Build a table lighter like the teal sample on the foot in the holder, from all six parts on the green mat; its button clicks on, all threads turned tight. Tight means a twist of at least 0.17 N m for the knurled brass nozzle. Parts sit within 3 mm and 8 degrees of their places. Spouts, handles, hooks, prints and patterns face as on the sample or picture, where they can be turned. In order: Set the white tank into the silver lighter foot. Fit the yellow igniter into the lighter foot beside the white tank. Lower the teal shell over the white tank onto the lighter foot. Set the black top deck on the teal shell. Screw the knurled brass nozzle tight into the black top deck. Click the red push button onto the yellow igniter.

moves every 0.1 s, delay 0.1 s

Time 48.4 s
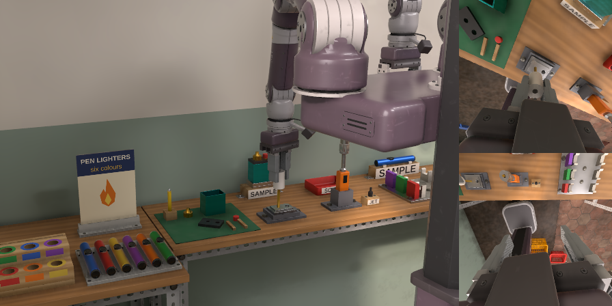C516 R607570621500600499584500554094e614448596 L531623619500600500576500565027e536503588

L500512498
L500518499
L500520499
L500520500
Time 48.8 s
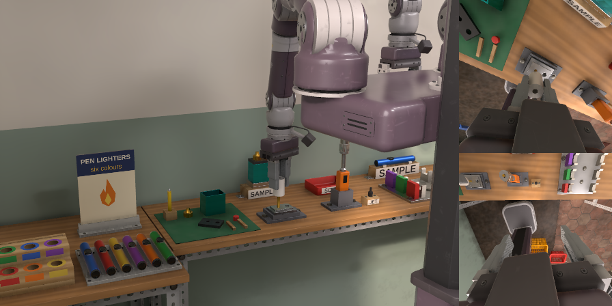C516 R607570621500600499584500554094e614448596 L532629619500600499576500565027e536507589

L500518499
L500513499
L499508499
L499504499
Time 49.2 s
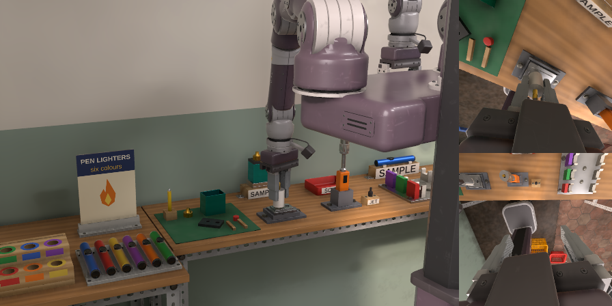C516 R607570621500600499584500554094e614448596 L532636619500600499576500565027e535516590

L500502499
hold
hold
L500501499500500499513
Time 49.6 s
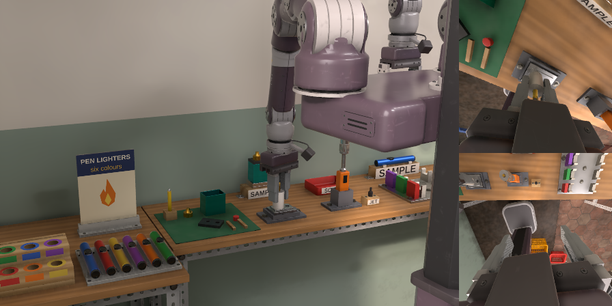C516 R607570621500600499584500554094e614448596 L531637619500600500576500565027e536516590

hold
L500501499500500500500
hold
L500497498
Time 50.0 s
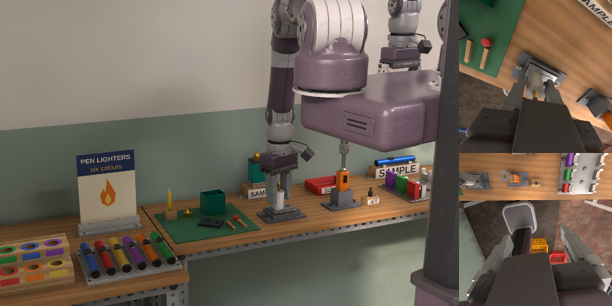C516 R607570621500600499584500554094e614448596 L531637619500600499576500565040e536516590

L500490498
L500480499
L498467499
L493458498500499500500
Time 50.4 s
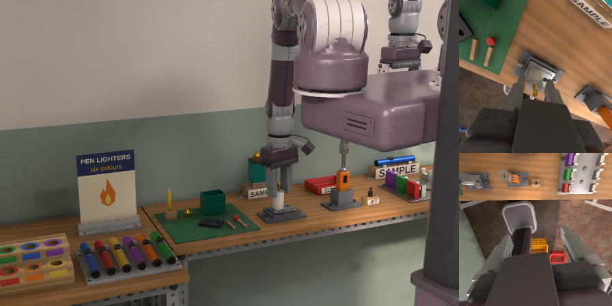C516 R607570621500600499584500554094e614448596 L531629619500600500576500565040e535509589

L477460497499493500500
L461469496499486500500
L449480496499481500500
L444488497500478500494
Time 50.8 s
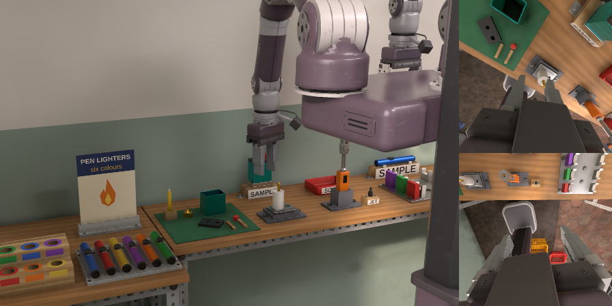C516 R607570621500600499584500554094e614448596 L517616618500600499564500577040e526497585

L442495496500475500500
L443499495499474500496
L443502496499473501500
L442504496500473501495
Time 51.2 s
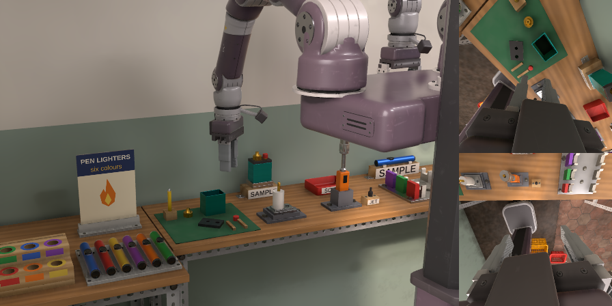C516 R606570621500600499584500554094e614448596 L493615617501600499531501595030e511501582

L443507496500474501500
L444510496500476501500
L449512496500479501500
L455514496500482501500
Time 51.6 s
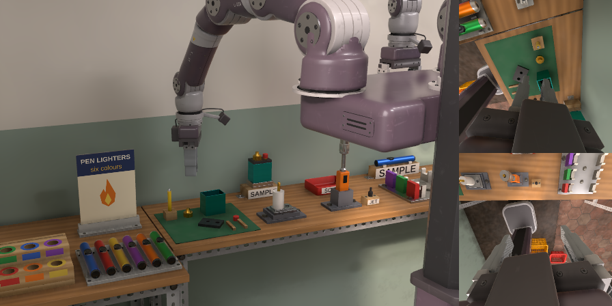C516 R606570621500600499584500554094e614448596 L469619615501600499496501600025e498512577

L469514497501488501500
L483512498501493501500
L493506499500496501500
hold
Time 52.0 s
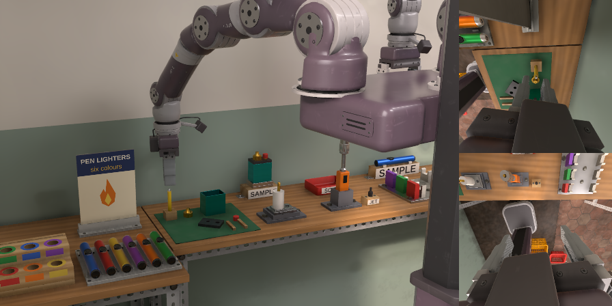C516 R606570621500600499584500554094e614448596 L460624615501600499483501599025e494521575

hold
hold
L501508500
L501516500
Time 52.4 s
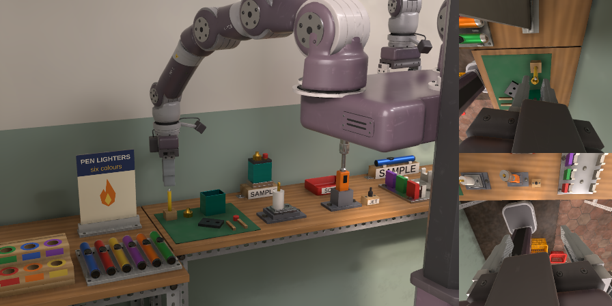C516 R606570621500600499584500554094e614448596 L460625615501600499483501599025e494523575

L500519499
L500516499
L501511499
L501504500
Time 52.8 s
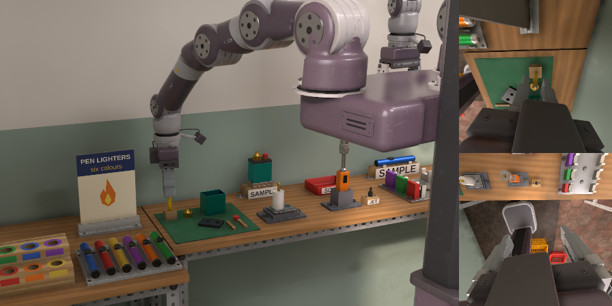C516 R606570621500600499584500554094e614448596 L460633615501600499483502599025e495531574

hold
L500499499
L500499499501500501475
hold
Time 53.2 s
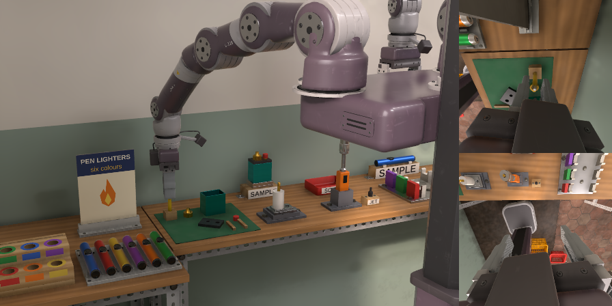C516 R606570621500600499584500554094e614448596 L460633615500600499483501599009e495531574

L501499499500500500500
hold
L501498499
L501491499
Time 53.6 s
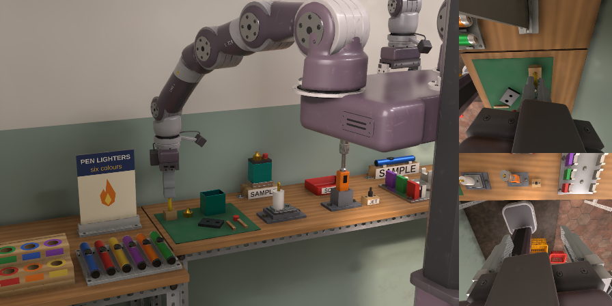C516 R606570621500600499584500554094e614448596 L460633615500600499483501599008e495531574

L501481499
L503468499
L509458499
L524459500500499500500
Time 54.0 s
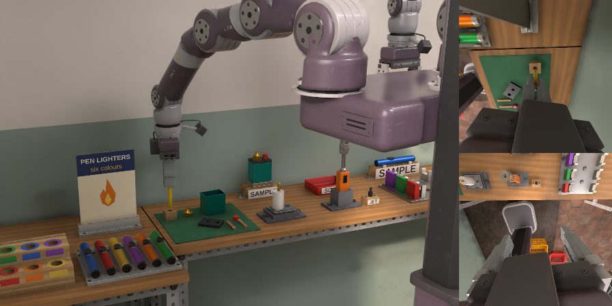C516 R606570621500600499584500554094e614448596 L462621615500600500483500599008e495517575

L539466502499498499500
L548472503499497499500
L552477503499496499500
L554482503500495499500
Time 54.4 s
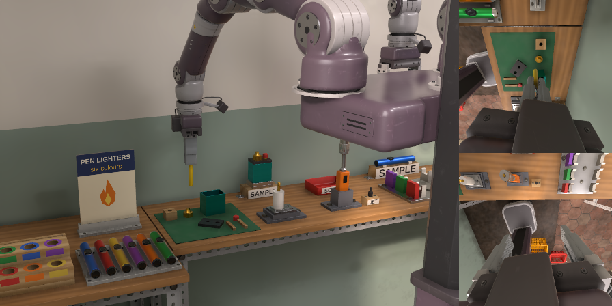C516 R606570621500600499584500554094e614448596 L480609617499600500479500598008e505498578

L555485503500495499500
L555487503499495499500
L555489503499495499500
L556492503500495499500
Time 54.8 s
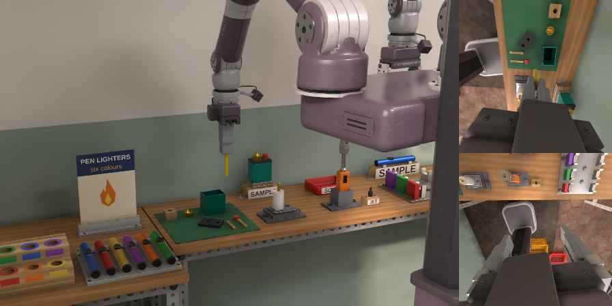C516 R606570621500600499584500554094e614448596 L503603618499600499472501596008e519489581

L557495503500495499500
L556499503500496499500
L555505503500496499500
L551516502500496500500
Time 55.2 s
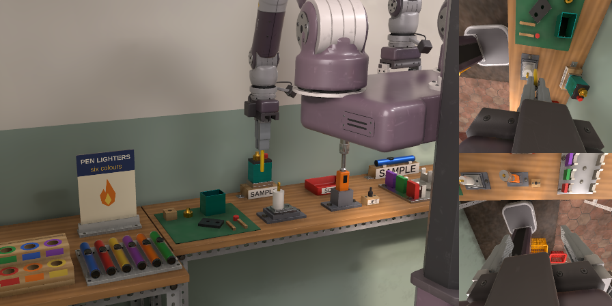C516 R607570621500600499584500554094e614448596 L523602620500600499466501594008e530487582

L541527502500497500500
L525537502500498499500
L509542500
L501534499
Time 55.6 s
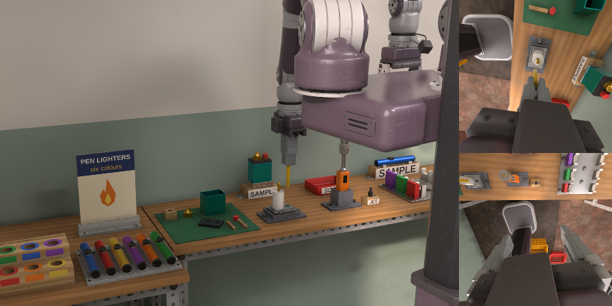C516 R607570621500600499584500554094e614448596 L538617621500600498462502593008e540499588

L499522499
L500510499
hold
hold
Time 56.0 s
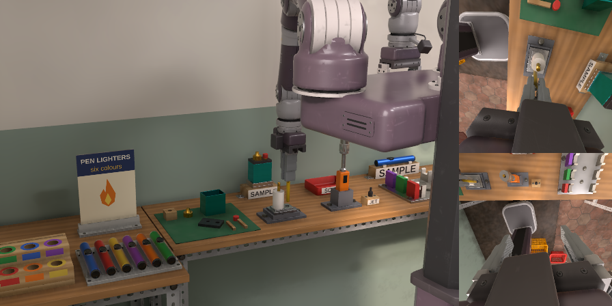C516 R607570621500600499584500554094e614448596 L538623621500600499462501593008e540504589

hold
L499503499
L498506499
L498506499
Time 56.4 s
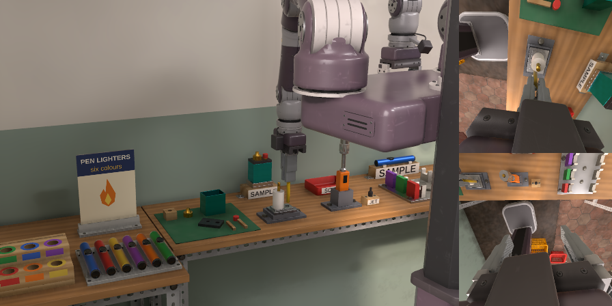C516 R607570621500600499584500554094e614448596 L538625621500600499462501593008e540506589

L500504499
L500504499501500500500
L500504499
L500503499
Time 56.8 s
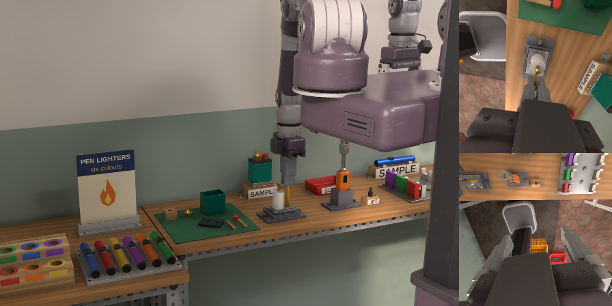C516 R607570621500600499584500554094e614448596 L537627621500600499462501593008e540508589

L500502499
hold
hold
hold
L500502498
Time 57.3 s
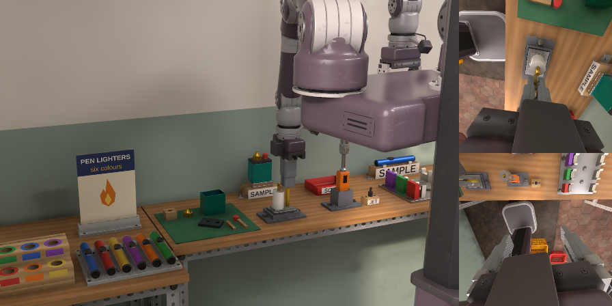C516 R607570621500600499584500554094e614448596 L538628621500600499462501593008e540509589

L500505498
L499505499
L499503500500500500511
L500501499
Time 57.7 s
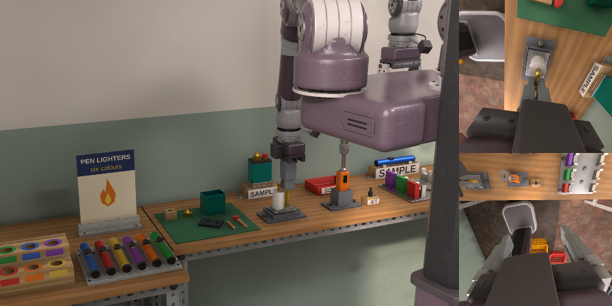C516 R607570621500600499584500554094e614448596 L537630621500600499462501593008e540510590

hold
hold
L500498499
L500491499
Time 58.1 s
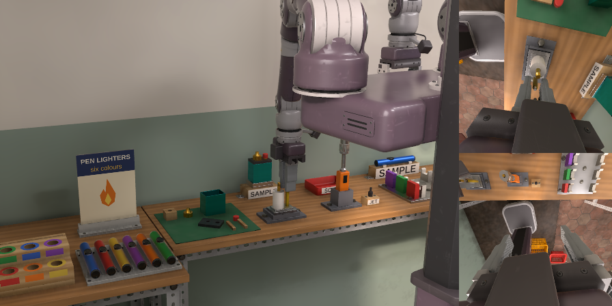C516 R607570621500600499584500554094e614448596 L538630621500600499462501593019e540511590

L498483499
L490473499
L480469500500499500503
L465478501
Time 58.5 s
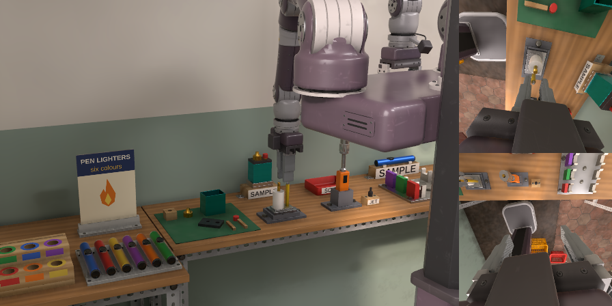C516 R607570621500600499584500554094e614448596 L535622622500600500462500593019e539505589

L452491503500499500513
L446502504500498500500
L445507504500498500514
L447512503500498501500
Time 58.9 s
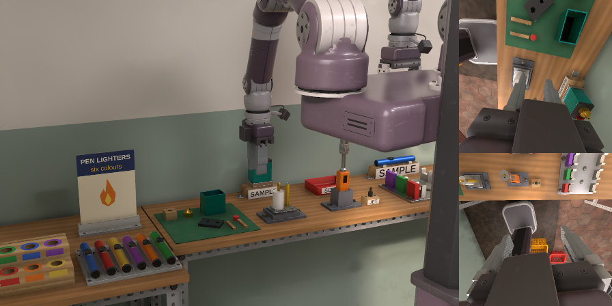C516 R606570621500600499584500554094e614448596 L512620624501600499460501591049e523504587

L449515503500498501505
L454517503
L460518502500499501500
L473517501
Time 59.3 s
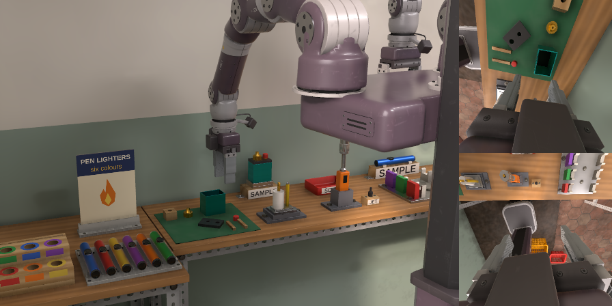C516 R606570621500600499584500554094e614448596 L494626625501600499458502591054e514513585

L485514500501499501500
L495508500
L499502500
hold
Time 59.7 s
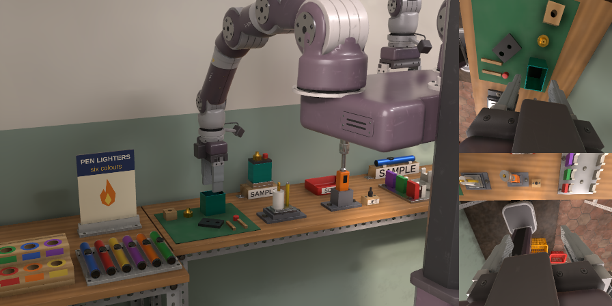C516 R606570621500600499584500554094e614448596 L488631626500600499457501590054e510522584

hold
L500504499
L500509499
L500515499
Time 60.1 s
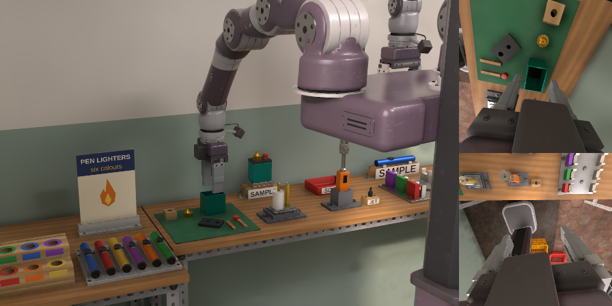C516 R606570621500600499584500554094e614448596 L488633625500600499457501590054e510524584

L500517499
L501515499
L500510499
L500506499
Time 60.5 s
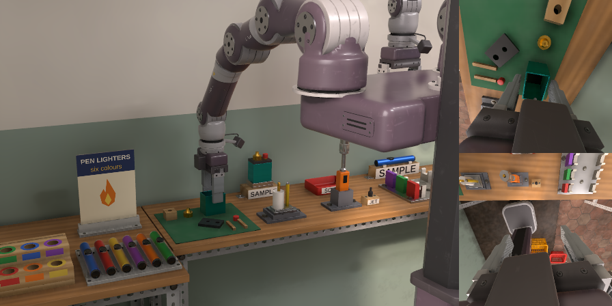C516 R606570621500600499584500554094e614448596 L488639625500600499457501590054e510531583

L500503499
hold
hold
L501499499500500500479
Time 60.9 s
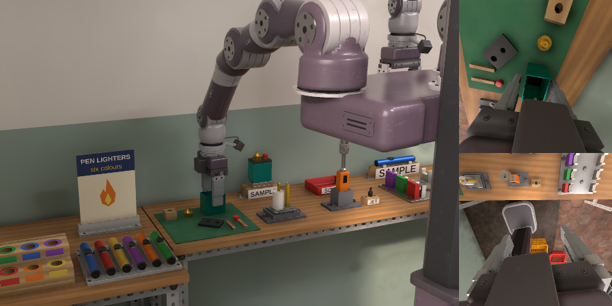C516 R606570621500600499584500554094e614448596 L488640625500600499457501590054e510533583

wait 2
L500499499
L500498499500500500494
L501492499
L503483499
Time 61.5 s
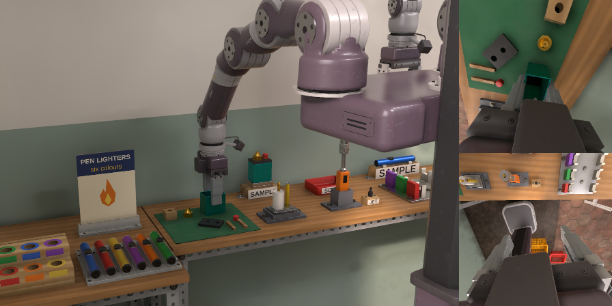C516 R606570621500600499584500554094e614448596 L488640625500600499457501590039e510533583

L510472498
L519465496500501500500
L530464495
Re500500500 L538466494499501500500e520456507
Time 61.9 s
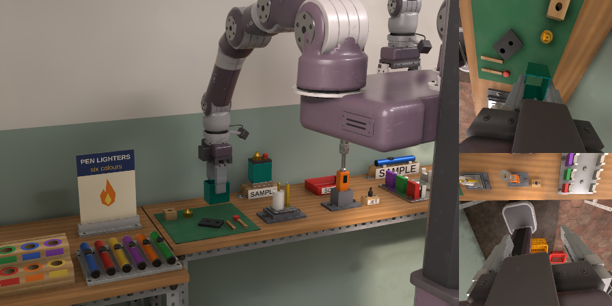C516 R606570621500600499584500554094e614448596 L494628625500600500458500591039e514514585

L544471493499502499500
L547475493
L549480492499502499500
L549484492499502500500
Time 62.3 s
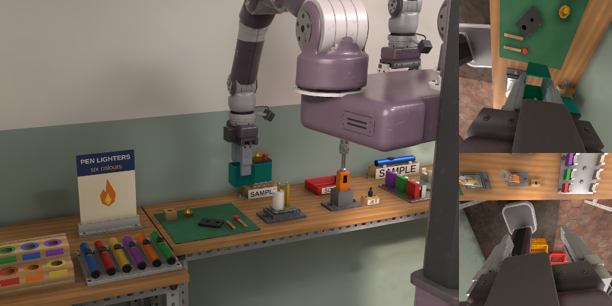C516 R607570621500600499584500554094e614448596 L512617622500600500459500591039e525499587

L548489493
L543496493500501499500
L530502495500501499500
L517506497
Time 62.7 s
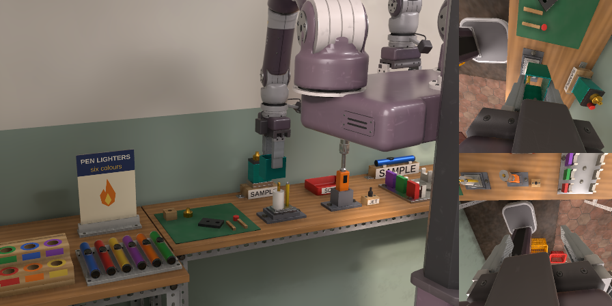C516 R607570621500600499584500554094e614448596 L529613620499600499461500592039e535495587

L507505498
hold
hold
hold
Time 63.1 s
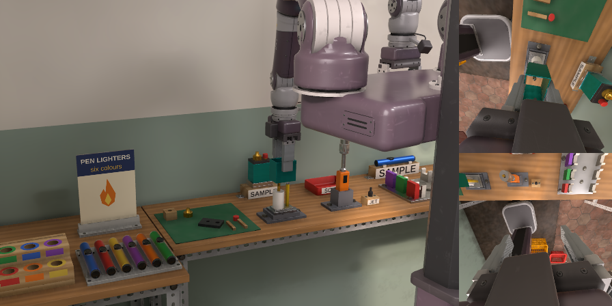C516 R607570622500600499584500554094e614448596 L534615620500600499462501592039e538496587

L500502498
L500506499500501500500
L499512499
L499517499
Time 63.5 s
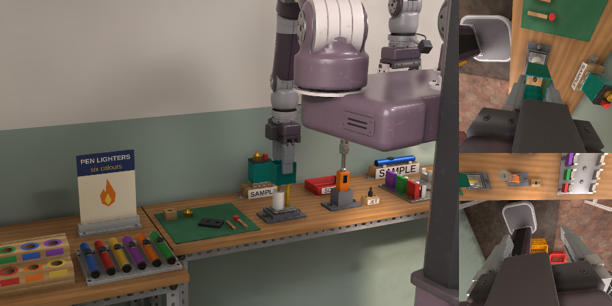C516 R607570621500600499584500554094e614448596 L534617619500600499462501593039e538497588

L500523499
L500525500
L500524499
L500521498
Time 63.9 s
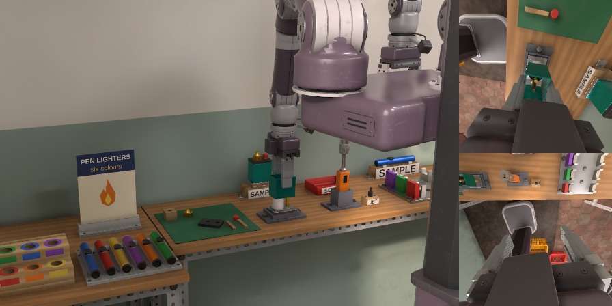C516 R607570621500600499584500554094e614448596 L534629620500600499463501593039e537509590

L500516498
L500510499
L500506499
L500503499
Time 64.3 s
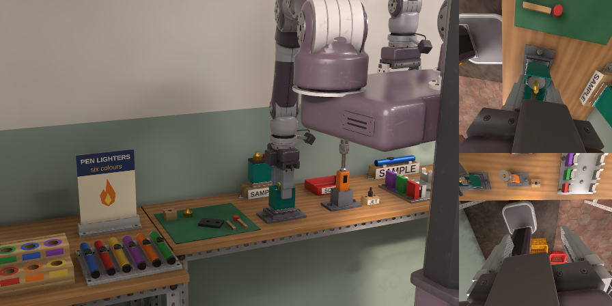C516 R607570621500600499584500554094e614448596 L534635619500600499463501593039e537514590

L499501499
L499501499
hold
hold
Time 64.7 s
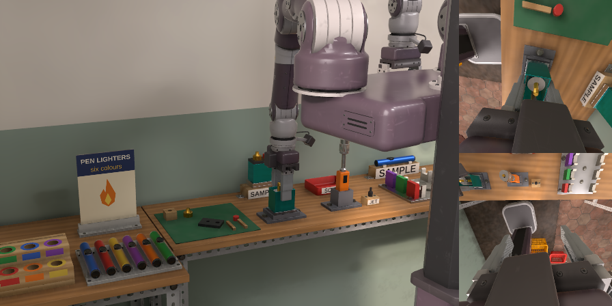C516 R607570621500600499584500554094e614448596 L534635620500600499463501593039e537515590

L500500499500500500511
hold
hold
hold
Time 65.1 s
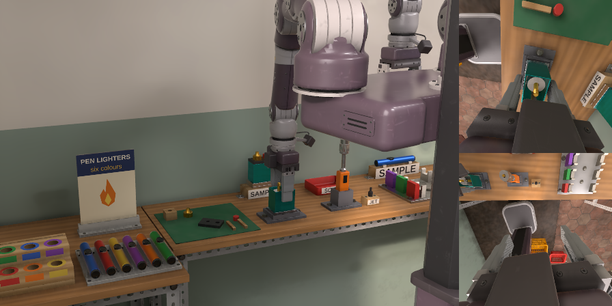C516 R607570621500600499584500554094e614448596 L534635620500600499463501593050e537515590

L500495498
L500488498
L496479498
L489473495500501500500
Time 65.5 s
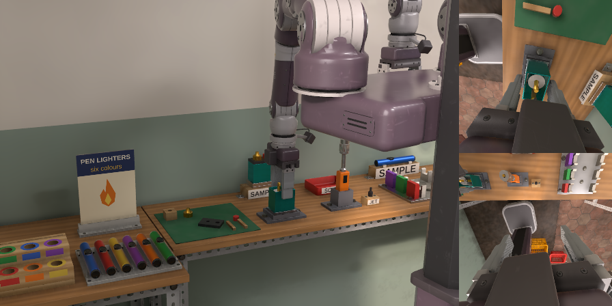C516 R607570621500600499584500554094e614448596 L534632619500600499463501593050e537513590

L477477491500505500500
L463491487500512500500
L456504485499516500500
L457510485499517500500
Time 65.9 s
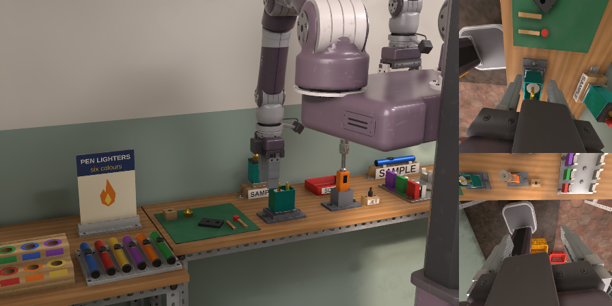C516 R607570621500600499584500554094e614448596 L522626616500600500474500597050e530504588

L461512486500517501503
L463512486500518501500
L464514486500518501500
L464515488500517501500
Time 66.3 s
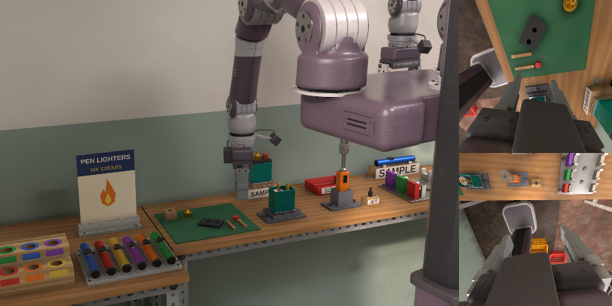C516 R607570621500600499584500554094e614448596 L503632610500600499503501600053e515510584

L464518487500516500500
L466520488500515500500
L473519491501512501500
L483516494501508501500
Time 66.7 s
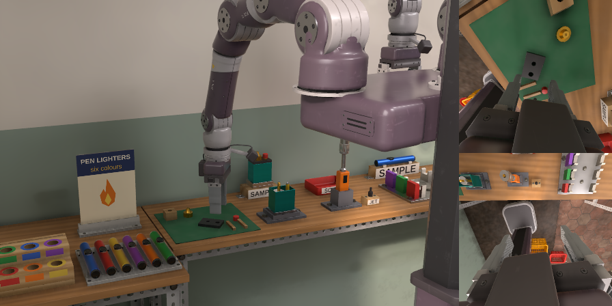C516 R606570621500600499584500554094e614448596 L491639605501600499523501597053e507517581

L493510497500504501500
L498503498
hold
hold
